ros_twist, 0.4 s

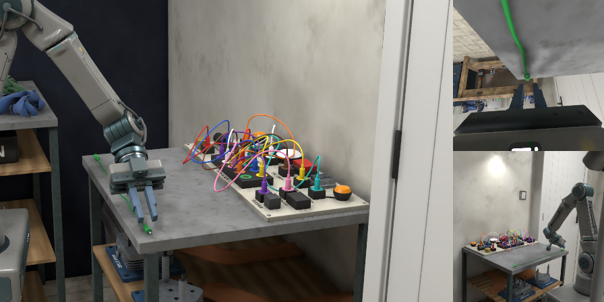R 430 -179 35, 15 -81 -57, 98 18 0, 18. Base. Camera 314 -1588 606, 18 94 -29, 98 -19 2

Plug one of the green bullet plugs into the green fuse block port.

twist: {linear: {x: 0.003, y: -0.001, z: -0.042}, angular: {x: 0.00, y: 0.00, z: 0.00}}
gripper: {position: 0.018}
cmd_vel: {linear: {x: 0.000, y: 0.000}, angular: {z: 0.000}}
